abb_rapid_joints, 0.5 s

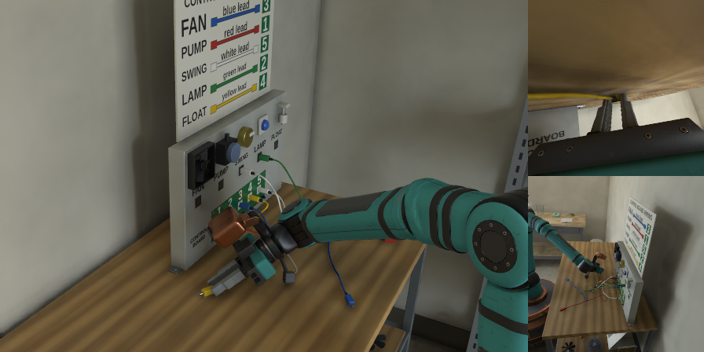R joints 16 4 116 65 65 -111, 710 -1 16, 39 74 -55, -88 47 0, 16. Base. Camera -67 721 778, 61 -67 -43, -72 -69 4
MoveAbsJ [16.4,4.0,116.3,64.5,64.8,-111.4], vmax, fine, tool0;
g_MoveTo 15.9;
Set_base [0.0,0.0,0.0];

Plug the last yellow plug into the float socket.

MoveAbsJ [16.3,4.0,116.3,64.4,64.7,-111.2], vmax, fine, tool0;
g_MoveTo 7.9;
Set_base [0.1,0.0,0.0];
